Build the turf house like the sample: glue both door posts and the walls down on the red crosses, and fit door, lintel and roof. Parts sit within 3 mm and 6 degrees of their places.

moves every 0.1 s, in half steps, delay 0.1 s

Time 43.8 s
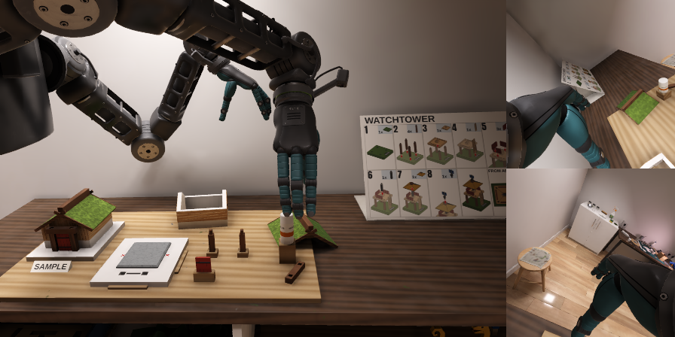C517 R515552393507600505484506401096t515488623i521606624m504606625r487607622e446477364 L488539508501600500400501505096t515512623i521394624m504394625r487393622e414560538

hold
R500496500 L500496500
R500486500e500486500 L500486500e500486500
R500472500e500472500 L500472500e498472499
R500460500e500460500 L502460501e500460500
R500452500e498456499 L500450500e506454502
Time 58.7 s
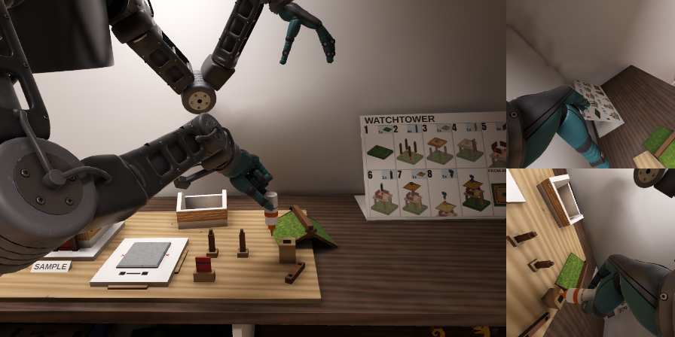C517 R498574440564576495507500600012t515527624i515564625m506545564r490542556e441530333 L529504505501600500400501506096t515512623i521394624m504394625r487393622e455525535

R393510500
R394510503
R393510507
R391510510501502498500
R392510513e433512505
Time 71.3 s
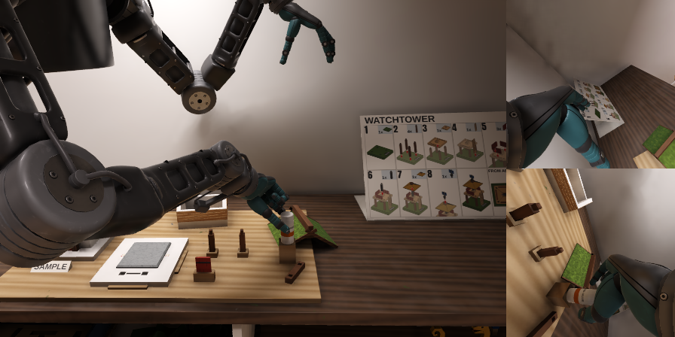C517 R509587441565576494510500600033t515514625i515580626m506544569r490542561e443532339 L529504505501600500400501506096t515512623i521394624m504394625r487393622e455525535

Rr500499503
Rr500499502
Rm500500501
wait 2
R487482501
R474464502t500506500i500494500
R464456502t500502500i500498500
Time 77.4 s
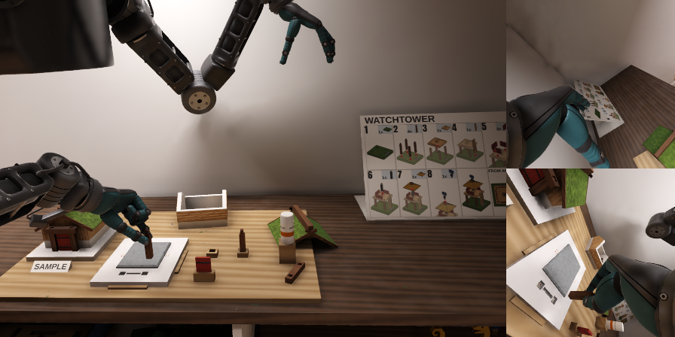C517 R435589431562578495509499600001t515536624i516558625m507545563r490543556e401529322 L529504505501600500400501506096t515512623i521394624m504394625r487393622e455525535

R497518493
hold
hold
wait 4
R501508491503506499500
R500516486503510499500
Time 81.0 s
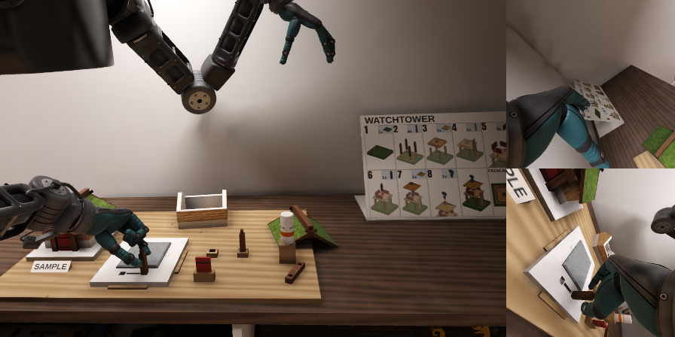C517 R434597428562578494513498599016t515525624i515569625m506544572r490540566e398528321 L529504505501600500400501506096t515512623i521394624m504394625r487393622e455525535

R480470501
R480456501t500501500i500498500
R493454500t501506499i501494499m500500499r500500499
R527464496498498499500t500501500i500498500m500500501r500500501
R569480491497494501500t501505499i501495499m500500499r500500499e548498487
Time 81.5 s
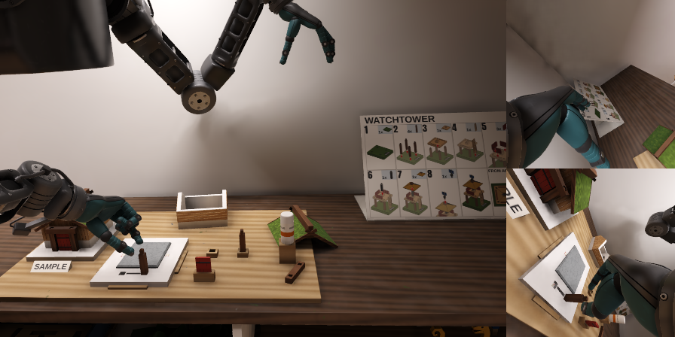C517 R431589428562578494513498599014t515526624i515567625m506544573r490540566e396526320 L529504505501600500400501506096t515512623i521394624m504394625r487393622e455525535

R602492489497492501500t500499500i499500500m500500501r500500501e571498485
R610494488497492501500t500504500i500495499m500500499r500500499e574496488
R594506489497494501500t500498500i500501500m500500501r500500501e562496494
R571526492t500503499i500496499m500500499r500500499
R551544496t500498501i500503501m500500501r500500501
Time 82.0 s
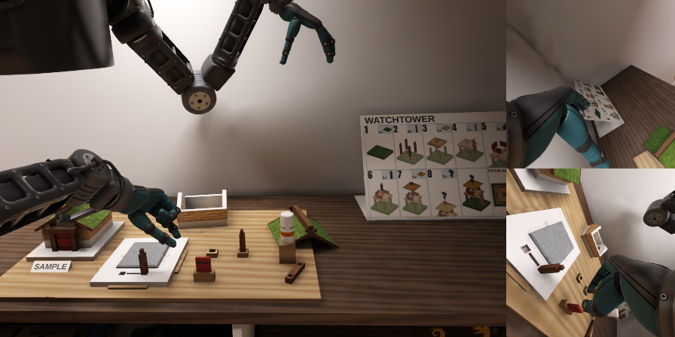C517 R455587425562578495507500600008t515530624i516562625m507544573r490540566e411525317 L530504505501600500400501506096t515512623i521394624m504394625r487393622e455525535

R536550498
R528544498
R521532497
R513518499
hold
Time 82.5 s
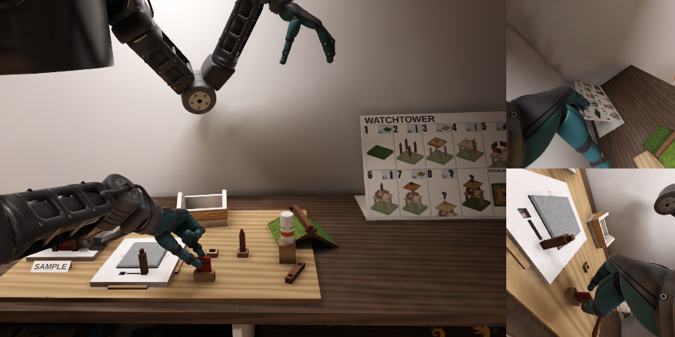C517 R465598424562578495507500600011t515528625i516565625m507543574r490540566e415528320 L529504505501600500400501506096t515512623i521394624m504394625r487393622e455525535

R500502500
R500500500
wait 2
R501500498
Rt500506500i500495500
R503502499
Rt500506500i500495500
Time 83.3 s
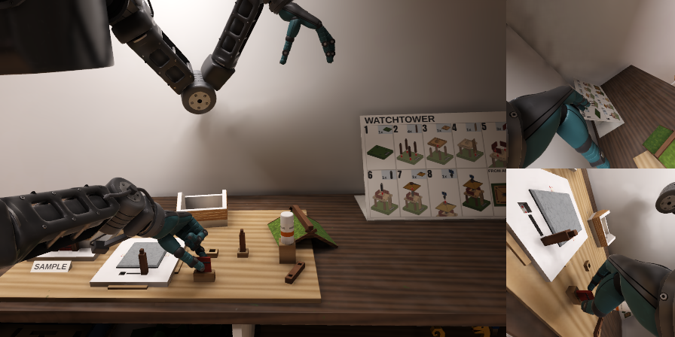C517 R465598424562578495507500600010t515529625i516565626m507543574r490540566e416528320 L529504505501600500400501506096t515512623i521394624m504394625r487393622e455525535

R500500500t500505500i500494500
Rt500505500
Rt500505500i501494500
Rt500505500i501494500
Rt500502500
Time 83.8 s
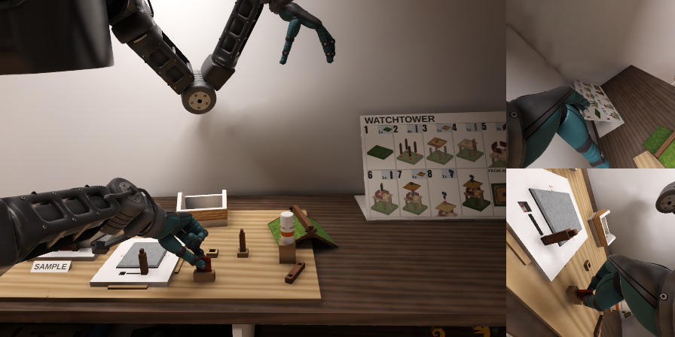C517 R465599424562578495507500600000t515537625i516556626m507543574r490540566e416528320 L529504505501600500400501506096t515512623i521394624m504394625r487393622e455525535

Rt501505498i501495498r500500499
Rt501509496i501491496m500500497r500500497
Rt501513495i502489495
Rm500500497r500500497
Ri502488496m500500497r500500497
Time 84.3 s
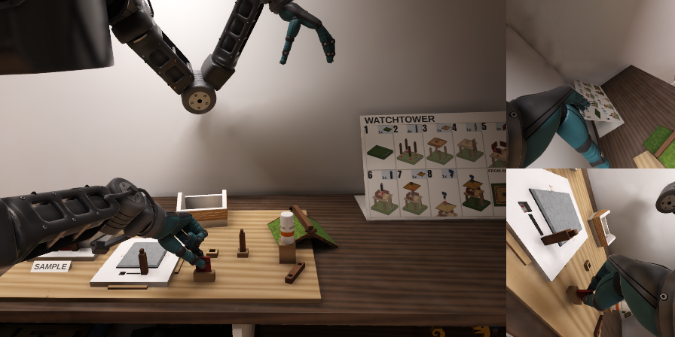C517 R465599424562578495507500600000t515539624i516554626m507544572r490540564e416528320 L529504505501600500400501506096t515512623i521394624m504394625r487393622e455525535

Rm500500497r500500497
Rm500500497r500500497
R500496500
R500478500m500500497r500501497
R499458502
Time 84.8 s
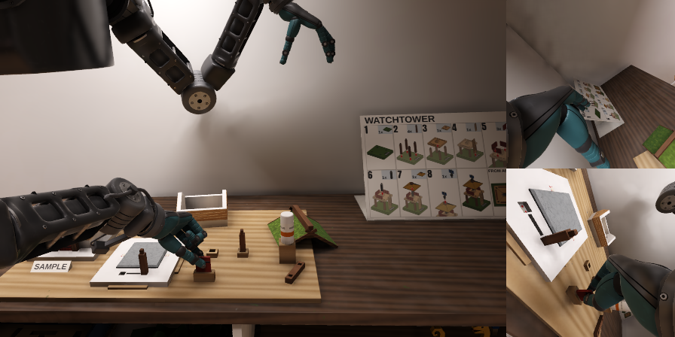C517 R465598424562578495507500600000t515539624i516554626m507544568r490540560e416528320 L529504505501600500400501506096t515512623i521394624m504394625r487393622e455525535

R494446508
R486444517m500500497r500501498
R460452533
R432464546502500501500e478522526
R411478546m500501499r500501499e462524527
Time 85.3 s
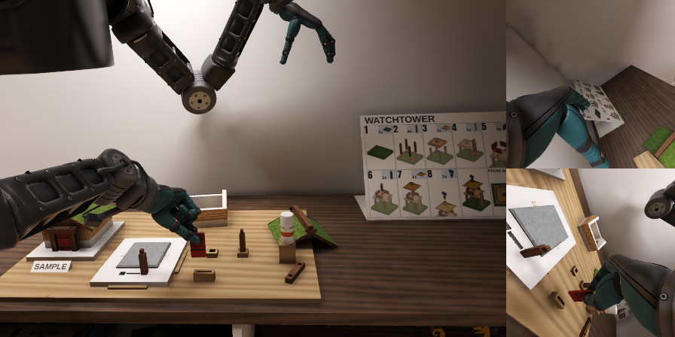C517 R462586428562578495507500600000t515539624i516554626m507544564r490542556e416527319 L530504505501600500400501506096t515512623i521394624m504394625r487393622e455525535

R403490533e447518522
R395506515e437506510
R398518501503500499500e439494497
R414530485
R436534476
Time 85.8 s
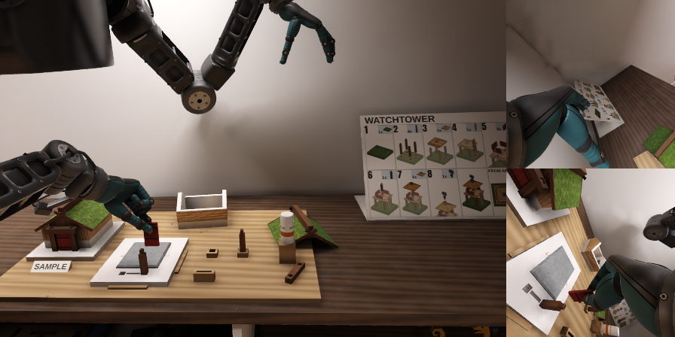C517 R435585435562578496507499600000t515539624i516554626m507545563r490543556e402530323 L529504505501600500400501506096t515512623i521394624m504394625r487393622e455525535

R468536476
R492532483
R504520491
hold
hold
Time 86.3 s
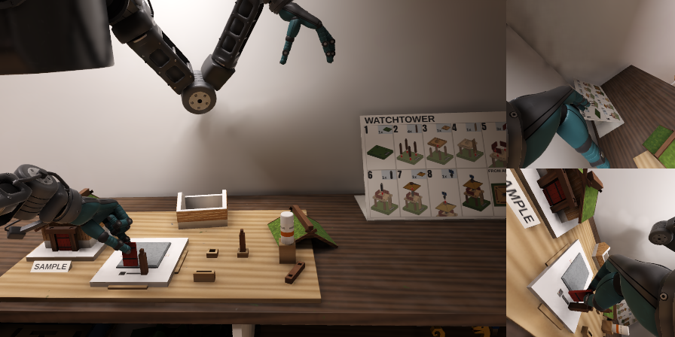C517 R427592430562578497507498600000t515539624i516554626m507545563r490543556e397528321 L529504505501600500400501506096t515512623i521394624m504394625r487393622e455525535

hold
hold
Rt502511496
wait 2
R503504495504500501500
R504510491510500500500
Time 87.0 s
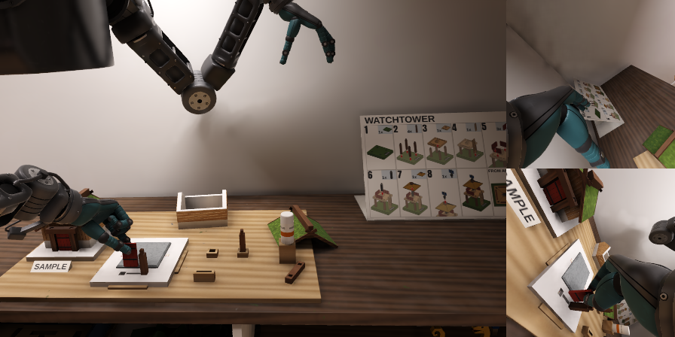C517 R427593430562578497507499600000t515539624i516554626m507545563r490543556e397528321 L529504505501600500400501506096t515512623i521394624m504394625r487393622e455525535

R503510488510500500500
R502508489510500500500
R503508495
R501506498
R499506502
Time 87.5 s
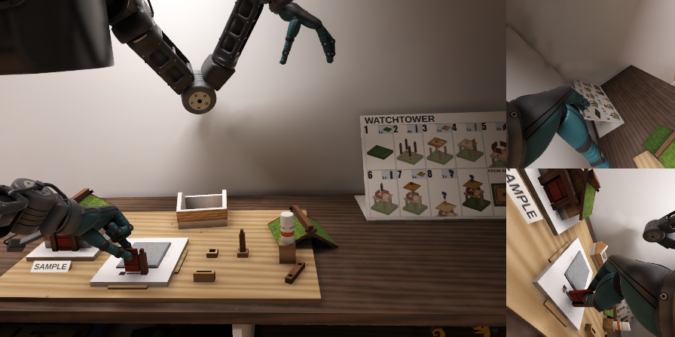C517 R428595428562578503507491599000t515539624i516554626m507545563r490543556e397525318 L529504505501600500400501506096t515512623i521394624m504394625r487393622e455525535

R500510500
R500514500
R500512500
R500508500
hold
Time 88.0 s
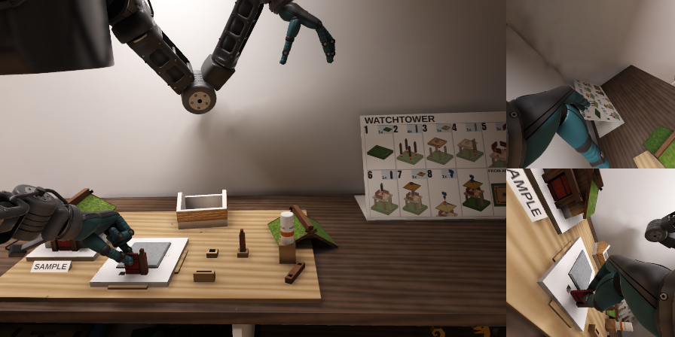C517 R428598428562578503507491599000t515539624i516554626m507545563r490543556e397526319 L529504505501600500400501506096t515512623i521394624m504394625r487393622e455525535

hold
hold
hold
Rt501506499i501494498
Rt499500500i500499500
Rt500498500i500502500
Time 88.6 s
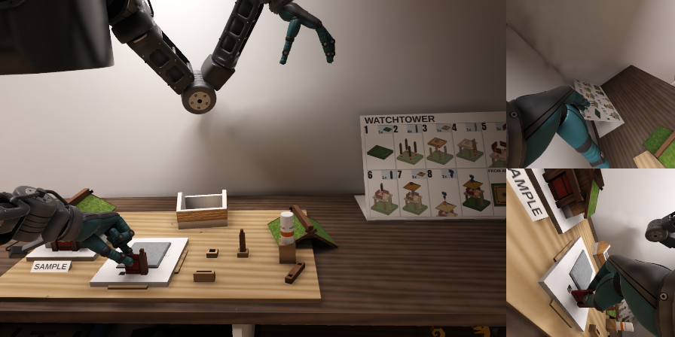C517 R428598428562578503507491599000t515539624i516554626m507545563r490543556e397526319 L529504505501600500400501506096t515512623i521394624m504394625r487393622e455525535

Rt500496500i499504500
Rt501490500i499511499m500500502r500499502
Rt501489500i499511499m500497504r500498506
Rt500494500i499507500m500499507r500498508
Rm500500504r500498506
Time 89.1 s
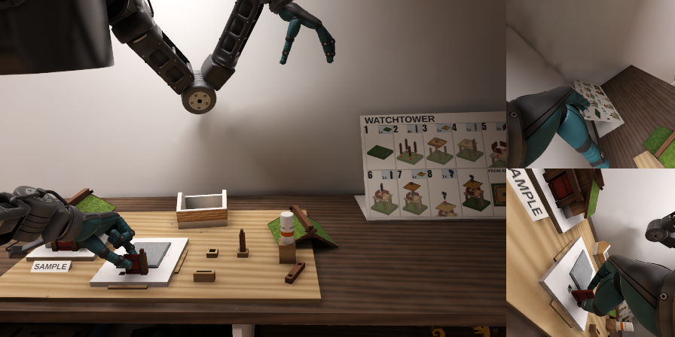C517 R428598428562578503507491599011t515528624i515565625m507543566r490541559e397526319 L529504505501600500400501506096t515512623i521394624m504394625r487393622e455525535

Rm500500503r500499504
Rm500500502r500500503
hold
Rm499500502
Rm499500502
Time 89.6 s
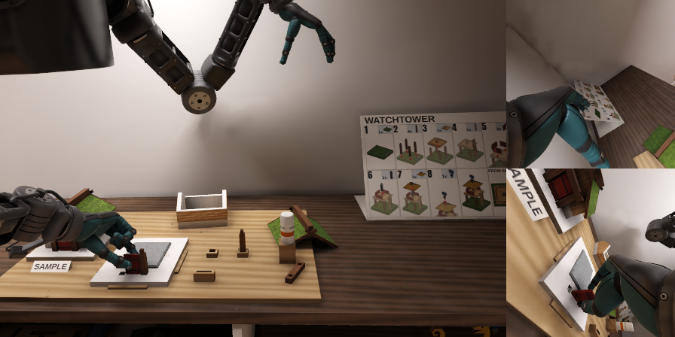C517 R428598428562578503507491599012t515528624i515566626m507543570r490540566e397526319 L529504505501600500400501506096t515512623i521394624m504394625r487393622e455525535

Rm500500502
Rm500500502
Rm500500502
R496494499m500501502
R487478498
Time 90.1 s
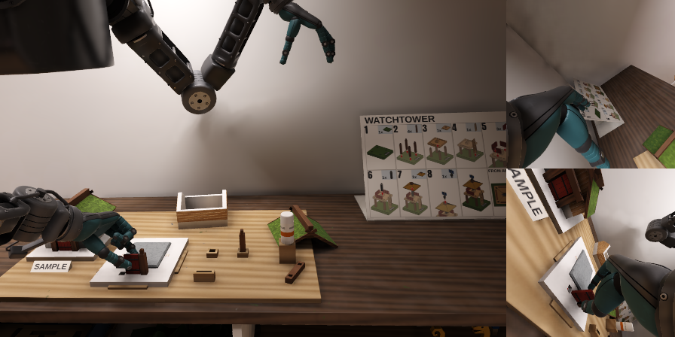C517 R428598428562578503507491599011t515528624i515566626m506543573r490541566e397526319 L529504505501600500400501506096t515512623i521394624m504394625r487393622e455525535

R478462500t500497500i500502500
R483450503
R505450511e507498497
R544464520497500501500e527516511
R580476532494500501500e544530525
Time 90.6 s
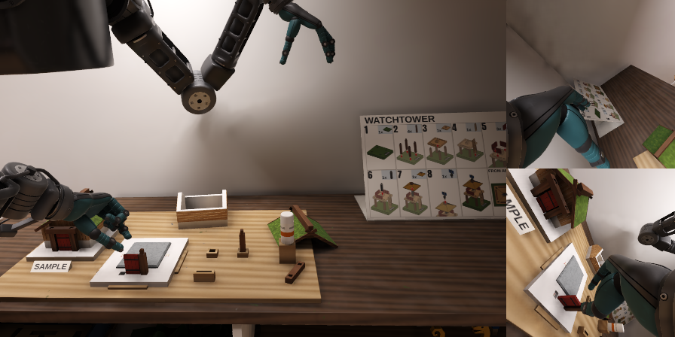C517 R426587429562578503507491599015t515525624i515568626m507544574r490541566e396524317 L529504505501600500400501506096t515512623i521394624m504394625r487393622e455525535

R593484537494500501500e555534533
R595486538496500499500
R596492537496498499500
R595494538496498499500
R598498538494500501500
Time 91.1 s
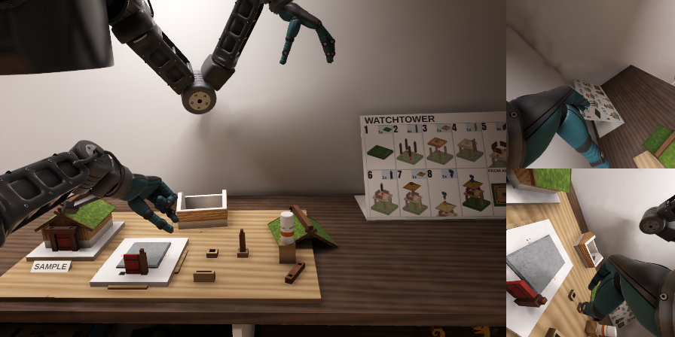C517 R452583439562578499506496600016t515525624i515568626m507544574r490541566e410532325 L529504505501600500400501506096t515512623i521394624m504394625r487393622e455525535

R595500538494500501500
R593506537496500499500e572510544
R583516530496500499500
R565534518
R544548506
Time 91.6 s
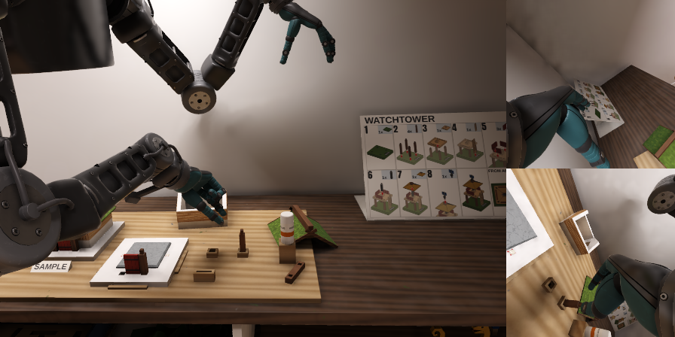C517 R476585448562578495507501600016t515525624i515568626m507544574r490541566e429536337 L530503505501600500400501506096t515512623i521394624m504394625r487393622e455525535

R530550499
R526542498
R520532499
R516520499
R508510498
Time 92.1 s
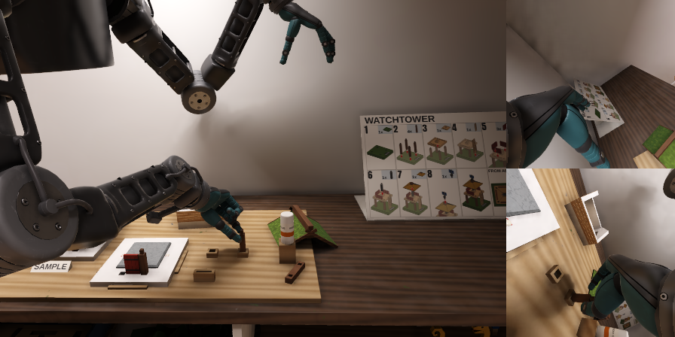C517 R484597448562578495507501600016t515525624i515568626m507544574r490541566e431537341 L529504505501600500400501506096t515512623i521394624m504394625r487393622e455525535

hold
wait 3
R501500498
R504502498t500506500i500493500
hold
Rt500506500i501493500
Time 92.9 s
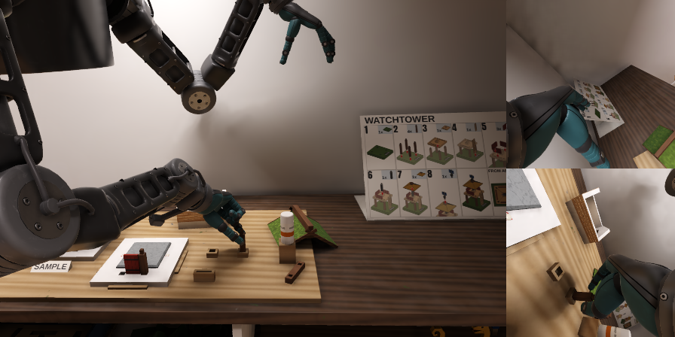C517 R485597448562578495507501600014t515526625i515567626m507544574r490541566e432537341 L529504505501600500400501506096t515512623i521394624m504394625r487393622e455525535

Rt500505500i501493500
Rt500505500i501493500
Rt500505500i501493500
Rt500502499i500496498
Rt501506498i501492497m500500499r500500499
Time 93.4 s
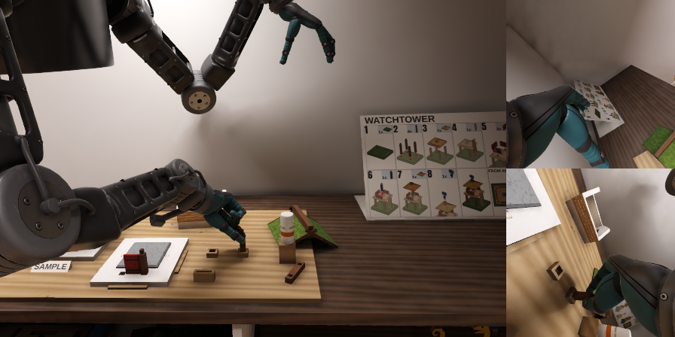C517 R485598448562578495507500600002t515533625i516557627m507544574r490541566e432537341 L529504505501600500400501506096t515512623i521394624m504394625r487393622e455525535

Rt502511496i502489495m500500497r500500497
Rt502513496i502488496
Ri502488496m500500497r500500497
Rm500500497r500500497
Rm500500497
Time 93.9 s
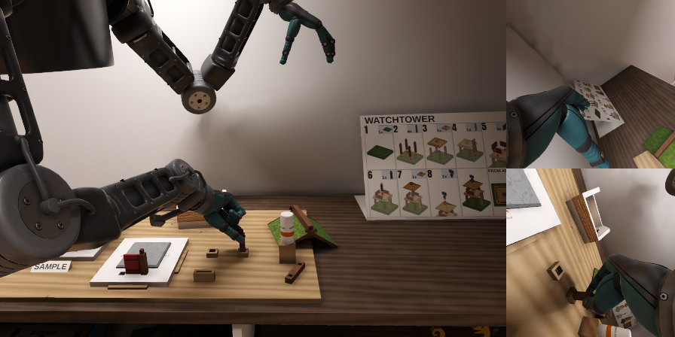C517 R485598448562578495507501600001t515534624i516556626m507544571r490541563e432537341 L529504505501600500400501506096t515512623i521394624m504394625r487393622e455525535

Rm500500497r500500497
hold
R500496500m500500497r500501497
R500480500
R497462501
R482458505m500500497r500501498
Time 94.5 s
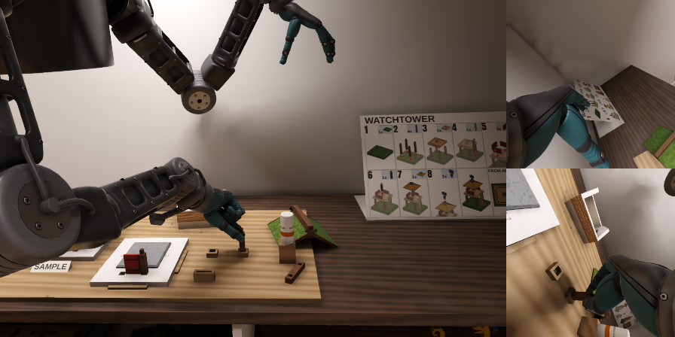C517 R485596448562578495507500600001t515534624i516556626m507544566r490541558e432537341 L529504505501600500400501506096t515512623i521394624m504394625r487393622e455525535

R460468509
R430482510
R409492506e450512495
R397498498502502501500e440510488
R397500491e435504485
